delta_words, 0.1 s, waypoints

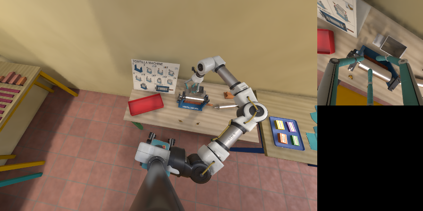R 279 811 470, -2 100 2, 99 2 -17, 44, tips 0 -29 198, 24 14 198, -25 15 198. Base. Camera 1018, 0 93 36, 100 0 0

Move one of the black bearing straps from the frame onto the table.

R left 42 down 12 near 35 tipnear 1 tipright 1 close 2t500500501i500500501m501499501 B500500500
